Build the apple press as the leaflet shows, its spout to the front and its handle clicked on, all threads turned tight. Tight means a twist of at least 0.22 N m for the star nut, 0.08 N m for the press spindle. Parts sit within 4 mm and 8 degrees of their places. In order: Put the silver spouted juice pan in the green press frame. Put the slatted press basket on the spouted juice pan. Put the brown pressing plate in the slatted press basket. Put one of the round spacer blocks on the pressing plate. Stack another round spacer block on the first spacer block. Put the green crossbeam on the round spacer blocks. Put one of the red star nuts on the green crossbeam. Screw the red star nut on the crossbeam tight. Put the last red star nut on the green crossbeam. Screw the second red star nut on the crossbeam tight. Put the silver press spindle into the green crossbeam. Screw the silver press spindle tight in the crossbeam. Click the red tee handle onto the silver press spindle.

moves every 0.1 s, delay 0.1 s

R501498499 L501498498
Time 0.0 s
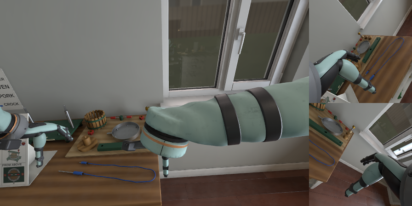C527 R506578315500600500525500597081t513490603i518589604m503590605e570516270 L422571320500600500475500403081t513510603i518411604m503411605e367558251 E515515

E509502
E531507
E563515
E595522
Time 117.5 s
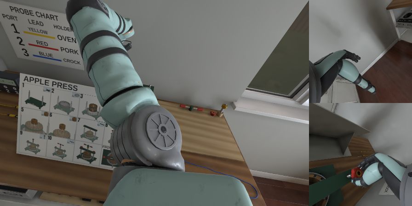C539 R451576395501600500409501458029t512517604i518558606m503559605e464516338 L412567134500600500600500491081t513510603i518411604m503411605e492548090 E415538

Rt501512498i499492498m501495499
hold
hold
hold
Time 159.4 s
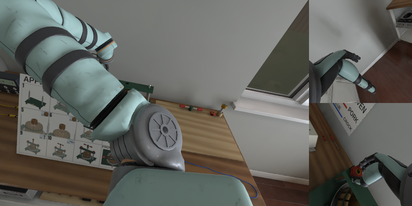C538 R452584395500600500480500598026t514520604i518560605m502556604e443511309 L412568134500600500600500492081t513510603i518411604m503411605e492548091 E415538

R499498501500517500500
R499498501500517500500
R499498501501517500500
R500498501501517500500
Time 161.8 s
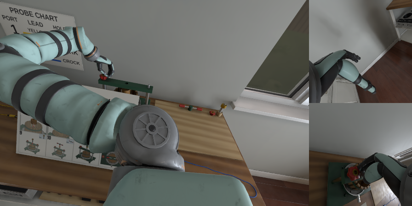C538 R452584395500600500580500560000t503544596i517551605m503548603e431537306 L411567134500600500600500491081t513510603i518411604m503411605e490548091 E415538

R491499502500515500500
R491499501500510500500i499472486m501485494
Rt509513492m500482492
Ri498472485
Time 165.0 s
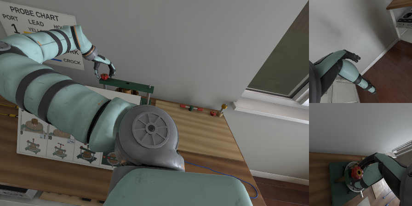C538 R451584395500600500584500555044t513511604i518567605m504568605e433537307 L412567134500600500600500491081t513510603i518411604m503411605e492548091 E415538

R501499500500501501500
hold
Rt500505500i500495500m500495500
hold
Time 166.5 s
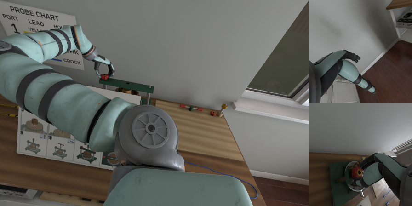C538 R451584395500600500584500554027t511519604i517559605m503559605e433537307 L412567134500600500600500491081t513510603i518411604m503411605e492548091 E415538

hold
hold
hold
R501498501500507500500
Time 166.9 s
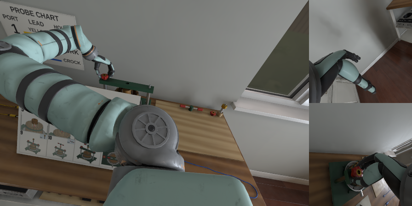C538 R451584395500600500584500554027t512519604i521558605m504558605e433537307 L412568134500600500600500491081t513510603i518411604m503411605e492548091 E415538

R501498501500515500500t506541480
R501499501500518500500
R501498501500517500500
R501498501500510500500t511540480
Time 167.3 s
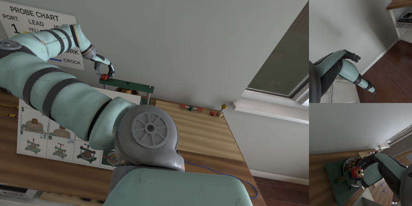C538 R451584395500600500594500535026t508519604i523557605m504558605e434538311 L412568134500600500600500491081t513510603i518411604m503411605e492548091 E415538

hold
Rt515540480
hold
Rt516541479i494474488
hold
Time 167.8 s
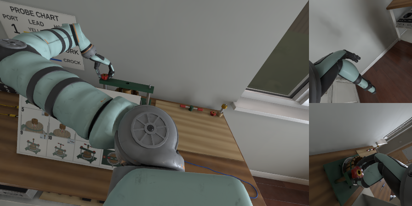C538 R451584395500600500596500530026t509519604i522557605m504558605e435538313 L412568134500600500600500491081t513510603i518411604m503411605e492548091 E415538

hold
R502498499500501500500
R502498499e501497501
hold
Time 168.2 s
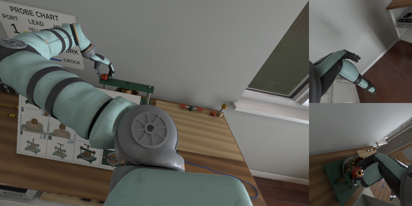C538 R451584395500600500595500530027t510519604i519557605m503558605e435538313 L412567134500600500600500491081t513510603i518411604m503411605e492548090 E415538

Rt513541478
R502498499500502500500
R502498499500507500500
R502498499500511500500
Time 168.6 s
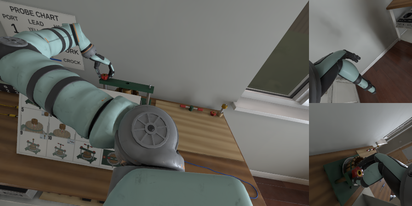C538 R451584395500600500597500526026t512519604i519558605m503558605e436537314 L412567134500600500600500491081t513510603i518411604m503411605e492548090 E415538

R502498499500508500500
hold
hold
hold
hold
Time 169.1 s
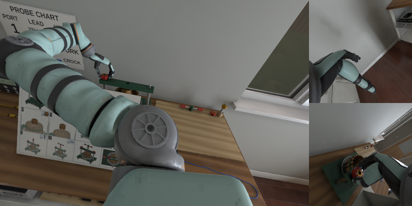C538 R451584395500600500598500520028t511518604i520558605m503559605e437537315 L412567134500600500600500491081t513510603i518411604m503411605e492548090 E415538

Rt508523493i498486496m500492498
Rt500501500i500499500m500499500
Rt500499500i500501500m500501500
Rt500499500i500502500m500502500
Rt501499500i500502500m500502500
Rt501499500i500502500m500503500
Rt502492500i499509500m500508500
R501499500t502493500i498510500m500506500
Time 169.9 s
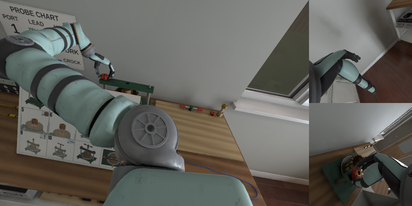C538 R451584395500600500598500519034t511515604i520561605m503562605e437537316 L412568134500600500600500491081t513510603i518411604m503411605e492548091 E415538

Rt501496500i498506500
Rt500501500i499500500
Rt500502500
hold
hold
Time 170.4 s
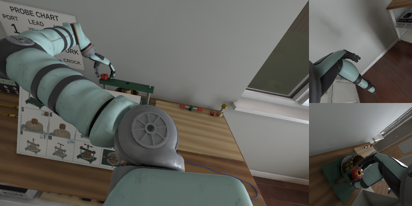C538 R451584395500600500598500519044t513511604i518567605m503567605e437537316 L412567134500600500600500491081t513510603i518411604m503411605e492548091 E415538

R501490500
R501480500
R501474500
R501471499
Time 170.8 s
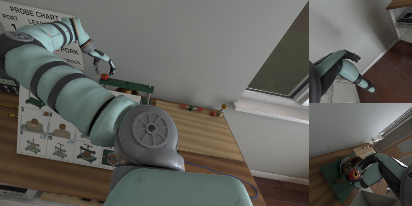C538 R451579395500600500598500519043t513511604i518567605m503567605e437535316 L412567134500600500600500491081t513510603i518411604m503411605e492548091 E415538

R501475499e504486501
R501482500e504489500
R502490501e503493502
Re501499500
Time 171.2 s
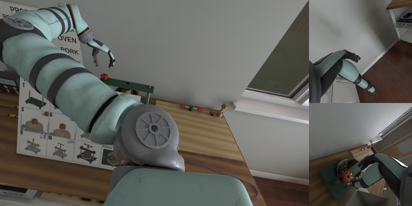C538 R451569395500600500598500519043t513511604i518567605m503567605e439529316 L412568134500600500600500492081t513510603i518411604m503411605e492548091 E415538

R501499500
hold
hold
B491500500
B476500500
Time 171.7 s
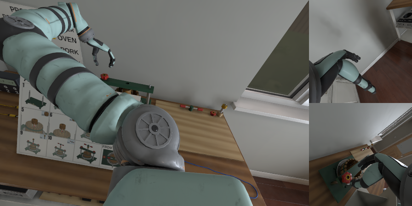C538 R452569395500600500598500519043t513511604i518567605m503567605e441528316 L412568134501600500600499491081t513510603i518411604m503411605e494548090 E415538

B462500500
B453500500
B450500500
B454500500
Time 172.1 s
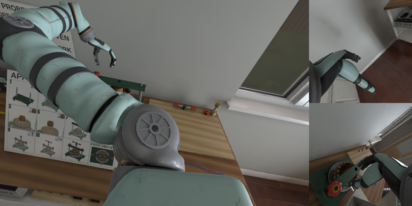C538 R453569395500600500598500519043t513511604i518567605m503567605e442528316 L413567134500600500600500491081t513510603i518411604m503411605e496549090 E415538

B464500499
B479500499
hold
hold
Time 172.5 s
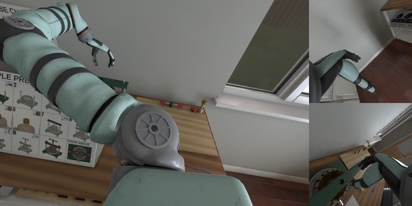C538 R450569395499600500598501519043t513511604i518567605m503567605e436529316 L411567134500600500600500492081t513510603i518411604m503411605e489548091 E415538

hold
hold
hold
hold
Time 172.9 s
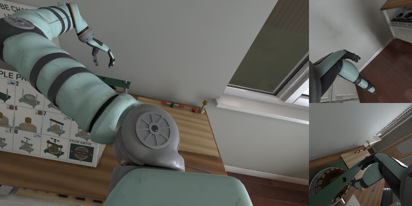C538 R452569395500600500598500519043t513511604i518567605m503567605e440528316 L412568134501600500600499491081t513510603i518411604m503411605e493548091 E415538

hold
hold
R512502504500496500500t500499500i500502500m500501500
R528505508500492500500
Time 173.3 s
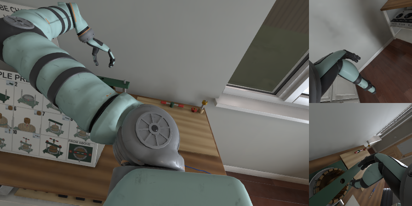C538 R452569395500600500598500520043t513511604i518567605m503567605e439529316 L412568134500600500600500491081t513510603i518411604m503411605e492548091 E415538

R541507512500489500500
R548508514500487500500e502503506 L503498500
R551510514500486500500
R551511513500485500500
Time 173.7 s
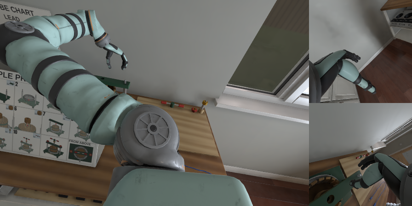C538 R467573400500600499594500535045t513511604i518569605m503568605e439530317 L412568134500600500600500491081t513510603i518411604m503411605e492548091 E415538

R551510512501485500500
R551510511501485500500e513493518
R552511510501484499500e518487520
R553511509501484500500
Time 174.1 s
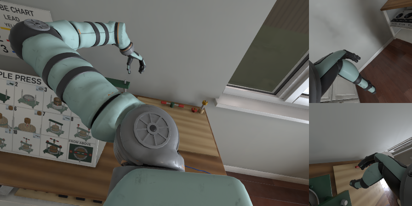C538 R493578406500600499581501558045t513511604i518569605m503568605e446527326 L412567134500600500600500491081t513510603i518411604m503411605e492548091 E415538

R553510508500485500500
R552510507500486500500
R552511505501486500500
R552511504501486500500
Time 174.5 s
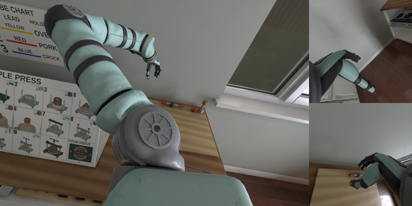C538 R515584409500600499566501575045t513510604i518569605m503568605e461518337 L412567134500600500600500491081t513510603i518411604m503411605e492548091 E415538

R553511502501487500500
R553512500501487500500
R552512499500486500500
R552511498500485500500
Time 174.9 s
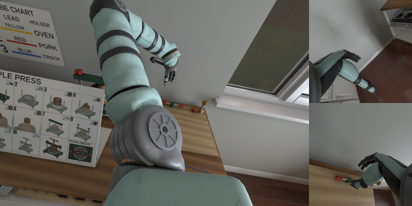C538 R536588410500600500552500586045t513510604i518569605m503568605e477514345 L412567134500600500600500491081t513510603i518411604m503411605e492548091 E415538

R552510497501485500500
R552511496501486500500
R552511496501486500500
R551513497501485500500
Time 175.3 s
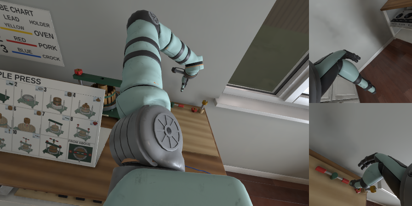C538 R561595409500600499529501596045t513510604i518569605m503568605e503523354 L412567134500600500600500491081t513510603i518411604m503411605e492548090 E415538

R548519497501485500500
R542525497501486500500
R531532497501491500500
R520536498
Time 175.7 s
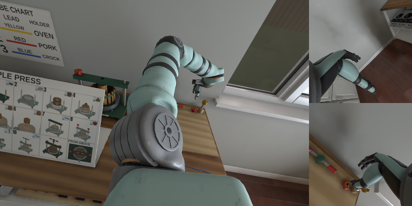C538 R579603408500600500509500600045t513510604i518569605m503568605e519533356 L412567134500600500600500491081t513510603i518411604m503411605e491548090 E415538

R509532499
R502525500
R500513500
R500503500500500500500
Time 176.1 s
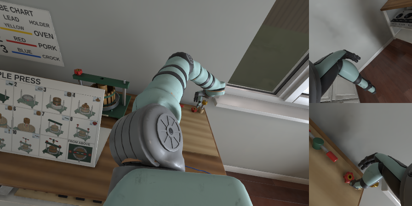C538 R585618407500600500506500600045t513510604i518569605m503568605e528542354 L412567134500600500600500491081t513510603i518411604m503411605e491548090 E415538

hold
hold
hold
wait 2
R501508499500502500500
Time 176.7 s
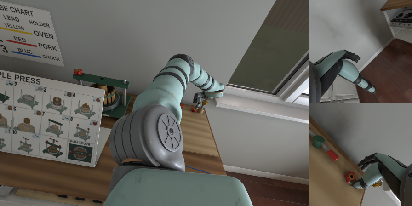C538 R585619407500600500506500600045t513510604i518569605m503568605e528543354 L412567134500600500600500491081t513510603i518411604m503411605e491548091 E415538

R501518499500504500500
R501520499500503500500
R501517500
R501509500
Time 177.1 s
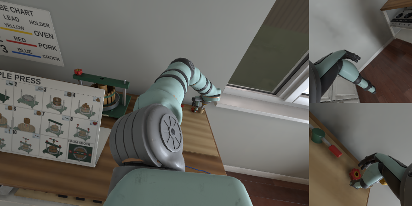C538 R585627407500600500510500599045t513510604i518569605m503568605e531547354 L412567134500600500600500491081t513510603i518411604m503411605e491548090 E415538

hold
R500499499
Rt500503500i500497500m500497500
Rt500505500i500495500m500495500
Rt500505500m500495500
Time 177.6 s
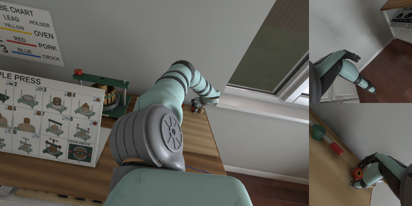C538 R585628407500600500510500599045t513511604i518568605m503568605e531548354 L412567134500600500600500491081t513510603i518411604m503411605e491548091 E415538

Rt500505500i500495500m500495500
Rt500504500i500495500m500495500
Rt500504500i500495500m500495500
Rt500504500i500495500m500494500
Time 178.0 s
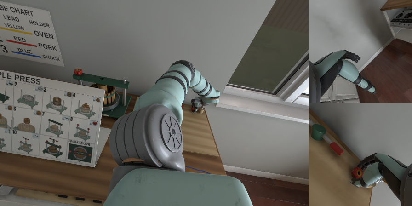C538 R585628407500600500510500599033t513516604i518562605m503562605e531548354 L412567134500600500600500491081t513510603i518411604m503411605e491548091 E415538

Rt500501500i500499500m500499500
Rt500507499i500496499m500498499
Rt501514497i499493498m501497498
Rt501518496i499490498m501495498
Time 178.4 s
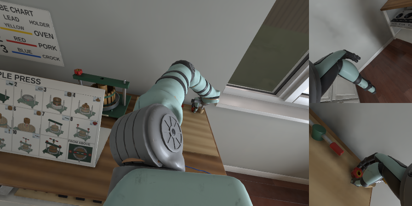C538 R585628407500600500510500599030t513517605i518559605m503560605e531547354 L412567134500600500600500491081t513510603i518411604m503411605e491548091 E415538

Ri499491498m501494498
Rt501517496i500489498m500493498
Ri500489497
hold
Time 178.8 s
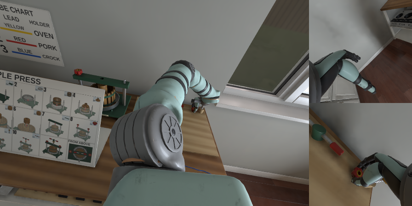C538 R585628407500600500510500599029t513518604i518559605m503560605e531547354 L412567134500600500600500491081t513510603i518411604m503411605e491548091 E415538

R500496500
R498484499
R494472498500498500500
R484472497500492500500
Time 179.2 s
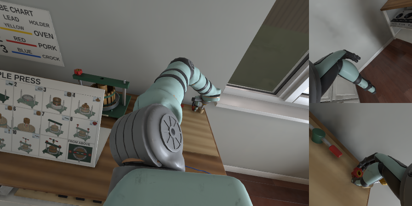C539 R583622407500600500509500600028t513518604i518559605m503559605e528543355 L412567134500600500600500491081t513510603i518411604m503411605e491548090 E415538

R476478496500486500500
R471482496500482500500
R469483496499481501500
R468484495499482501500
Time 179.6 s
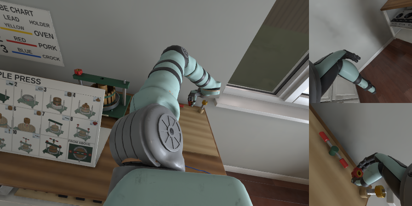C538 R573615406501600501488499599028t512518604i518559605m503559605e522537356 L412567134500600500600500492081t513510603i518411604m503411605e491548091 E415538

R468484495500482501500
R468484495500482501500
R468484495499482500500
R468484495499481500500
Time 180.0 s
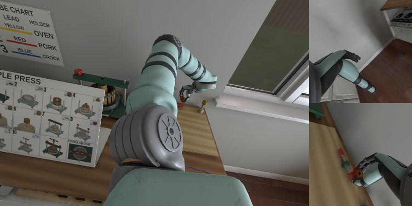C538 R559608404501600501462499592028t512518604i518559605m503559605e514531356 L412567134500600500600500492081t513510603i518411604m503411605e491548090 E415538

R468484495499481501500
R468484495499482501500
R468484495499482501500
R469484495500482501500
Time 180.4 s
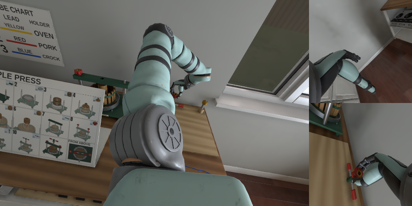C538 R542601401501600500435500576028t512518604i518559605m503559605e504523355 L412567134500600500600500492081t513510603i518411604m503411605e491548090 E415538

R469484495500482501500t503517496
R468484496499481501500
R468484495499481500500
R469484495500482500500
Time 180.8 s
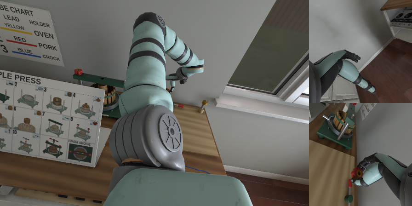C538 R530595400500600500418500558028t514518605i518559605m503559605e499519353 L412567134500600500600500491081t513510603i518411604m503411605e492548091 E415538

R469484495500482501500e488486492
R469484495499482501500
R469484496499482501500
R469484496500482500500
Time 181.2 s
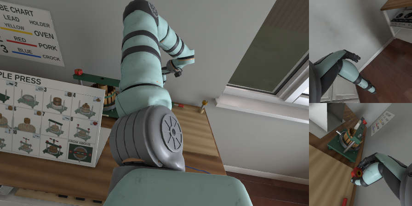C538 R514588398500600500405500530028t514518605i518559605m503559605e491512349 L412568134500600500600500491081t513510603i518411604m503411605e492548091 E415538

R469484495500482500500
R469484495499482501500
R469484495499482501500
R470484495500482500500t500517496
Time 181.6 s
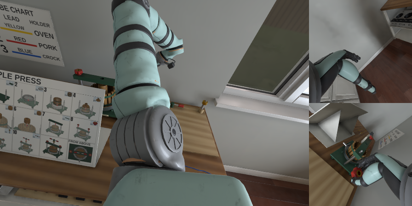C538 R499581395500600500400500502028t514518605i518559605m503559605e485508345 L412568134500600500600500491081t513510603i518411604m503411605e492548091 E415538

R469484495500483500500
R469484495500483501500
R470484495500482501500
R471486496499482501500
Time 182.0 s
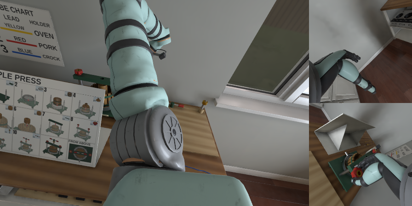C538 R485575393500600501403500475028t513518605i518558605m503559605e481505341 L412568134500600500600500491081t513510603i518411604m503411605e492548091 E415538

R473490496499483500500
R481502497500489500500
R490512498500495501500
R497510499
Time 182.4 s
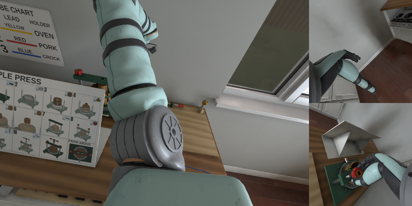C538 R476575392500600500409500458028t513518605i518558605m503559605e478506341 L412568134500600500600500491081t513510603i518411604m503411605e492548091 E415538

hold
hold
hold
hold
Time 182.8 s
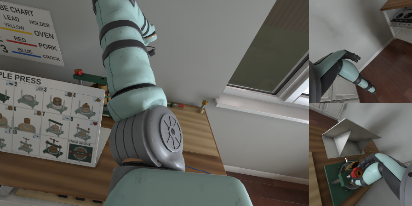C538 R476576392500600500409500458028t513518605i518558605m503559605e478507341 L412568134500600500600500491081t513510603i518411604m503411605e492548091 E415538

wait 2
R501504499
R502509499
R502509499
R502506499
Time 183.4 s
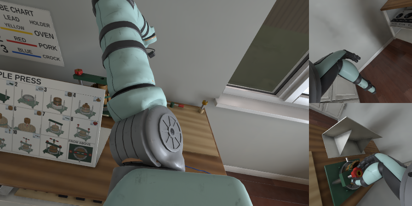C538 R476579392500600500409500458028t513518605i518558605m503559605e477508342 L412568134500600500600500491081t513510603i518411604m503411605e492548091 E415538

R501503499
R501502500
hold
hold
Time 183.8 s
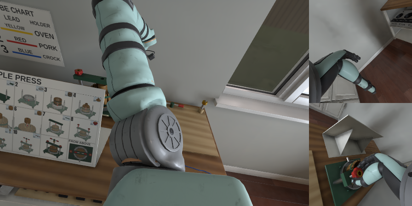C538 R476580392500600500409500458028t512518604i518558605m503559605e477509342 L412568134500600500600500492081t513510603i518411604m503411605e492548091 E415538

hold
hold
Rt503517496i499491498
hold
hold
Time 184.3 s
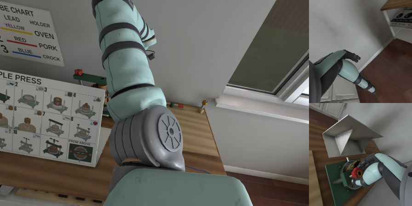C538 R476580392500600500409500458028t512518604i518558605m503559605e477509342 L412568134500600500600500492081t513510603i518411604m503411605e492548091 E415538

hold
hold
R501501500
R502500501
hold
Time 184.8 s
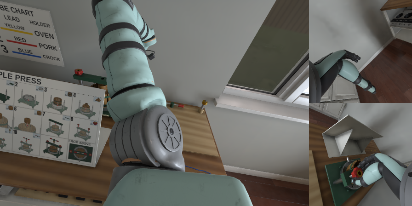C538 R476580392500600500409500458028t513518604i518559605m503559605e477509342 L412568134500600500600500491081t513510603i518411604m503411605e492548091 E415538

R501499499
hold
R501499499
R500498499
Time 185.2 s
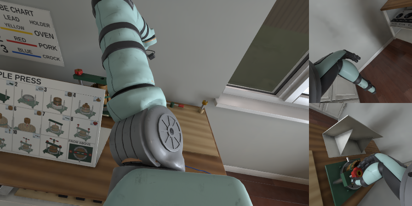C538 R476580392500600500409500458028t513518605i518559605m503559605e477508341 L412567134500600500600500491081t513510603i518411604m503411605e492548091 E415538

R499498500
R500499500
R501500500
R501501500
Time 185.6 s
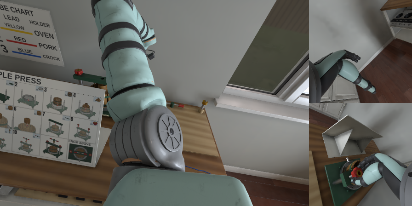C538 R476580392500600500409500458028t514518605i518559605m503559605e477508341 L412567134500600500600500491081t513510603i518411604m503411605e492548091 E415538

hold
R502501499
R501500500
R501499502
